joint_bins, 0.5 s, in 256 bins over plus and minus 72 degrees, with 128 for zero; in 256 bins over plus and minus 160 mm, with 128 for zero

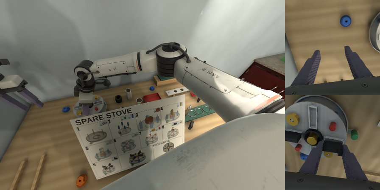R joints 89 0 -101 66 -82 57 -20, 529 133 926, 11 38 -92, -99 12 -7, 45. L joints 100 34 -114 48 109 -82 4, 612 361 976, 0 0 -100, -12 -99 0, 60. Torso joints 402. Base. Head -24 49. Camera 142 -32 1368, 60 -27 -75, -41 -91 0

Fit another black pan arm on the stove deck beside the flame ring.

128 130 127 132 127 127 130 70 128 128 128 128 128 128 128 119 128 128 128 128 128 128
